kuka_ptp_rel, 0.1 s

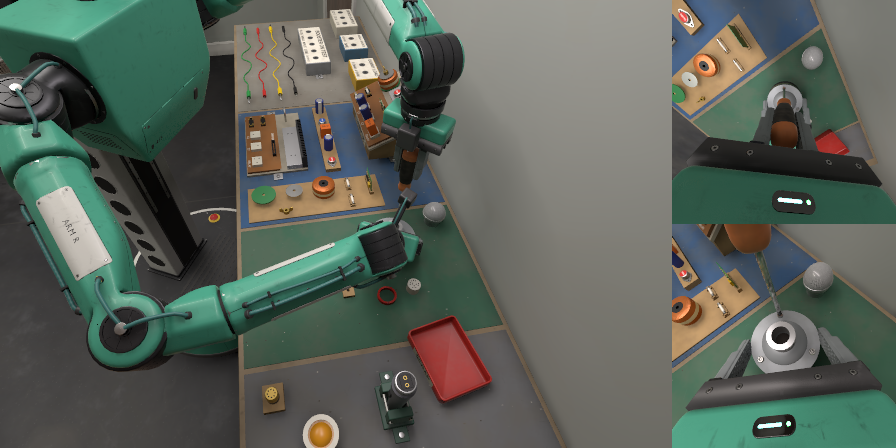R joints 67 36 -71 82 105 -63 -53, 674 -86 852, 2 70 -71, 100 -3 0, 98. L joints 114 2 -117 64 123 -80 129, 675 -41 1008, 0 1 -100, 97 -26 -1, 29. Torso joints 561. Base. Camera 709 -579 1497, -19 59 -78, 95 32 0

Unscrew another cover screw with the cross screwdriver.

R: GRIP(87.5)
L: PTP_REL {A1 -0.09, A2 0.13, A3 0.69, A4 -0.10, A5 -0.50, A6 -0.55, A7 -2.94}
L: GRIP(0.0)
